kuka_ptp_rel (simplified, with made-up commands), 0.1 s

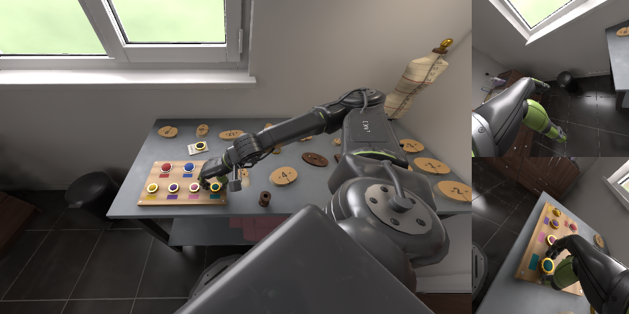R joints 86 65 -106 135 -127 45 -143, 359 -146 34, 0 0 -100, 69 72 0, 40, tips 16 19 125, 24 74 126, 6 74 125, -10 41 60, -22 40 54. L joints 114 76 -70 99 88 -98 22, 424 418 361, 0 0 -100, -100 0 0, 96, tips 15 12 123, 21 -106 124, 4 -106 125, -13 -107 122, -28 -104 102. Torso joints 318. Base. Head -35 49. Camera 84 -44 523, 53 -37 -76, -57 -82 0

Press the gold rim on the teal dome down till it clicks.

R: PTP_REL {A1 0.10, A2 0.06, A3 0.02, A4 0.05, A5 0.16, A6 0.03, A7 -0.09}
R: GRIP(40.3)
R: SET_ring({ring_x 0.0, ring_y -0.1, ring_z 0.9})
